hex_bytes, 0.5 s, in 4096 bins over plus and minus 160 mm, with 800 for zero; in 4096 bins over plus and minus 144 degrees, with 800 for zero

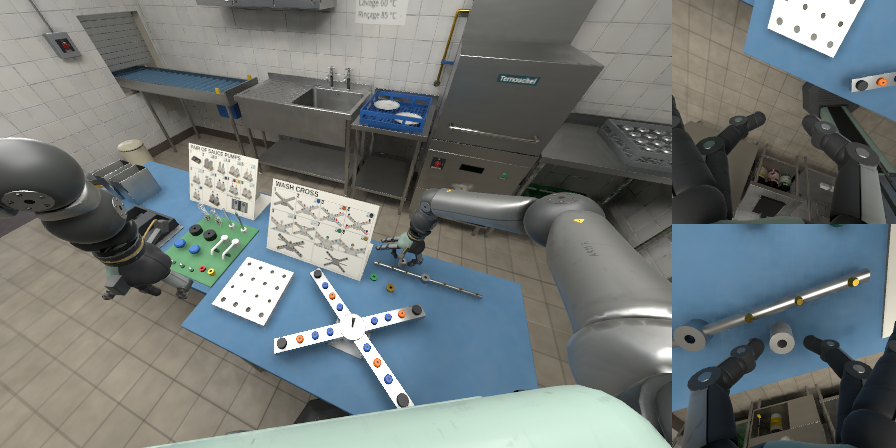R 263 737 495, -7 100 3, -81 -7 58, 41, tips 0 -30 145, 23 103 129, 0 28 147, -23 103 129. L -355 446 217, -9 100 1, 99 9 -6, 38, tips 0 29 145, 23 -102 129, 0 -27 146, -23 -102 130. Base. Head -7 47. Camera 780, 0 73 68, 100 0 0

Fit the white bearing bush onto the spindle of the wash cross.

7F37F3930800800800AC9800800800800800800800800800800800800800800800800800800B27800800800800800800800800800800800800800800800800800
